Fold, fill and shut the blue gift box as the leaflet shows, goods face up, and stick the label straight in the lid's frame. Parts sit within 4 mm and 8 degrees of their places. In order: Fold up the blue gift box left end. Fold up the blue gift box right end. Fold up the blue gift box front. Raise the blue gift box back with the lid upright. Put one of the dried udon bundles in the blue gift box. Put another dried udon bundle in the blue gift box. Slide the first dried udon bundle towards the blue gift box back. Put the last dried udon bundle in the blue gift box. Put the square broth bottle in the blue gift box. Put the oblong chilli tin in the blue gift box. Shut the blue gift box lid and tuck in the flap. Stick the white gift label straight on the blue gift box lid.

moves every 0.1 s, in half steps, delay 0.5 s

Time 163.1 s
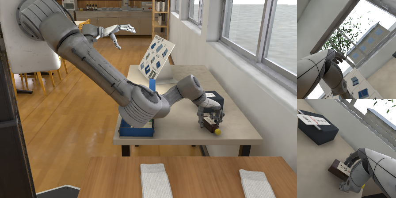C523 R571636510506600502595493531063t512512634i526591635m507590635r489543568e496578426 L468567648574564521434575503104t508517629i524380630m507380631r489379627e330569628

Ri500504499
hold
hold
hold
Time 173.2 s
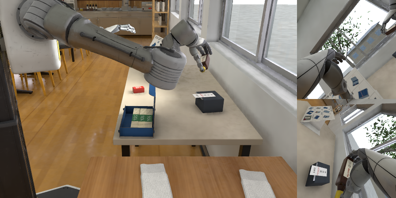C523 R564572545546588510532473591104t507477627i525625627m507626627r489621627e514549432 L469567648574564521434575503104t508517629i524380630m507380631r489379627e330569628

R375534507491484516500t498523507
R382550483492484519500t498523507
R392562463493486520500t498523507i498484506
R402572445495488518500t498523507
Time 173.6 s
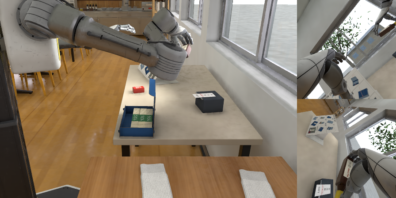C523 R542565563544589509529476593104t507477627i526625627m507626627r489621627e516548449 L468567648574564521434575503104t508517629i524380630m507380631r489379627e330569628

R412578433496488517500t498522506
R422582423496490517500t498522507e469550429
R428586418496492517500t498522507i498484505e464546419
R435586415496492517500t498522507
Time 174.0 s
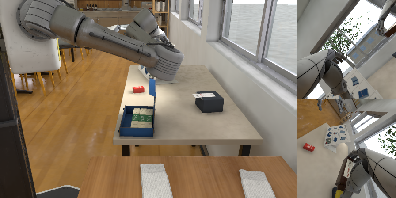C523 R515572566533594508521484597104t507477627i526625627m507626627r489621627e515552455 L468567648574564520434575503104t508517629i524380630m507380631r489379627e330569628

R444586414497494515500t498523507
R452582415497496515500t498523507
R457578418497496515500t498523507
R468570431498496513500t498523507
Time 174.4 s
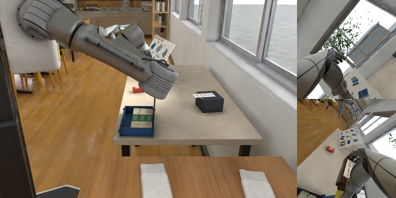C523 R496589553521597507514489598104t507477627i525625627m507626627r489621627e509564443 L468567648574564520434575503104t508517629i524380630m507380631r489379627e330569628

R479560446497498510500t498523507i498485505
R488542465499498509500t499523507
R494520481t499523507
R499506492499500502500t499523507
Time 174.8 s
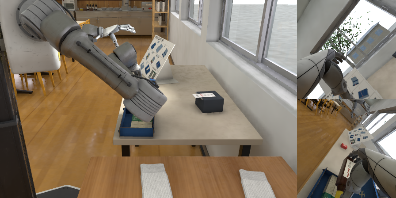C523 R483607535510599506511493599104t507476627i525624627m507625627r489621627e498574423 L468567648574564520434575503104t508517629i524380630m507380631r489379627e330569628

Rt499523507
R498498499t499523507
Rt499523507
Rt499523507
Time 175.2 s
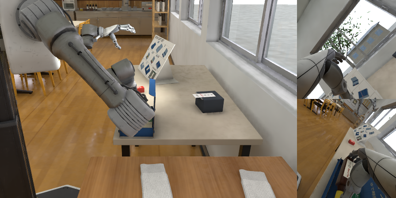C523 R477620524502600505509495599104t507476627i525624627m507625627r489621627e490576410 L468567648574564521434575503104t508517629i524380630m507380631r489379627e330569628

Rt499523507
Rt499523507
Ri499489504r497510496
Rr495511495
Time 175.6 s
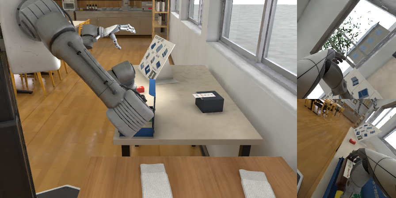C523 R477621523501600504509496599104t507476627i525624627m507625627r489621627e489576409 L468567648574564521434575503104t508517629i524380630m507380631r489379627e330569628

Rt503522507r495511495
Rt503521507r496511494
Rr498511493
Rr499510493
Rr499508494
Rr500506496
hold
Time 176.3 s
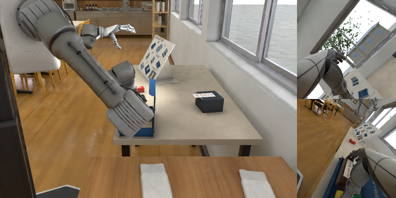C523 R477621523501600504509496599104t507477627i525625627m507626627r484632622e490576409 L468567648574564521434575503104t508517629i524380630m507380631r489379627e330569628

hold
R502506494501498498500
R503518492501498496500
R500526493
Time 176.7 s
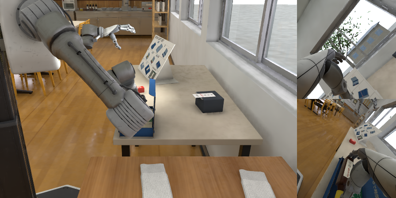C523 R477621523501600504509496599104t507477627i525625627m507626627r482644614e490576409 L468567648574564521434575503104t508517629i524380630m507380631r489379627e330569628

R498530496501500498500
R500532497
R498532499
R500528497
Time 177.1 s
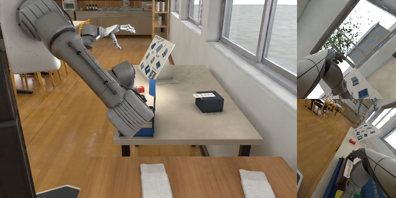C523 R477622523502600504508496600104t507477627i525625627m507626627r482648612e489576408 L468567648574564521434575503104t508517629i524380630m507380631r489379627e330569628

R498522499
R498518499
R498516499
R500510497
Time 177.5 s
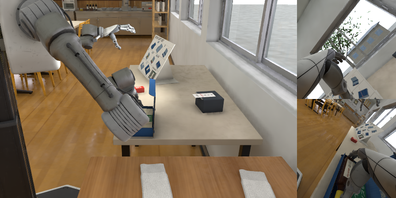C523 R478629522503600505508495600104t507477627i525625627m507626627r482648612e486578408 L468567648574564521434575503104t508517629i524380630m507380631r489379627e330569628

hold
Rr499502499
R500502497
Rr498502499
